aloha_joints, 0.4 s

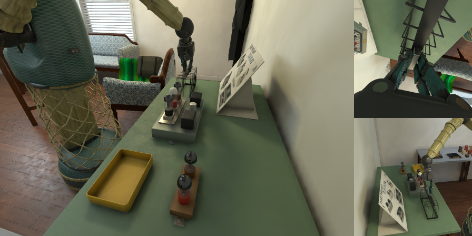R joints 127 -16 38 79 9 -42 97, 696 355 159, -16 44 -88, -94 -35 0, 17. Torso joints 576. Camera 1201 -476 440, -48 69 -54, 82 57 0
[2.211, -0.284, 0.658, 1.386, 0.164, -0.728, 1.693, 0.15, 0.576]

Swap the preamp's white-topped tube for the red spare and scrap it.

[2.212, -0.284, 0.658, 1.386, 0.165, -0.728, 1.693, 0.36, 0.576]
